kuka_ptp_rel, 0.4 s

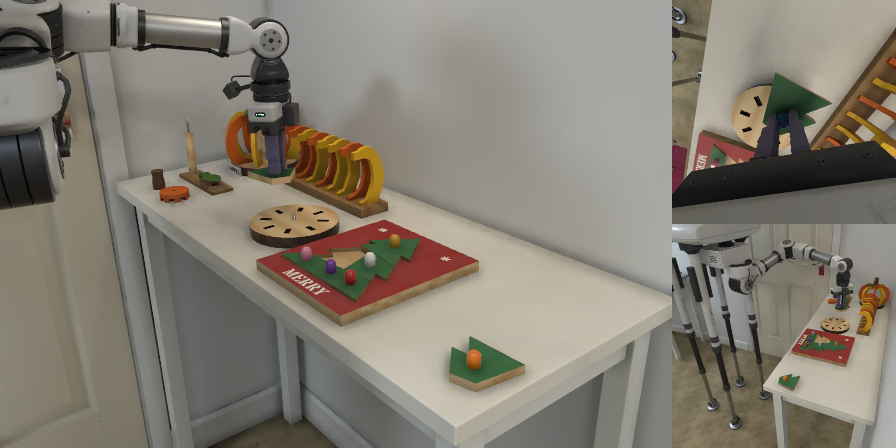R joints -87 108 97 97 73 81 33, 653 330 105, 1 0 -100, 65 76 0, 15. Torso joints 607. Base. Camera 285 -759 450, 37 85 -38, 91 -42 -4

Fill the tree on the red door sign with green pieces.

PTP_REL {A1 5.82, A2 6.18, A3 2.38, A4 9.26, A5 -3.93, A6 -6.12, A7 -54.76}
GRIP(0.0)
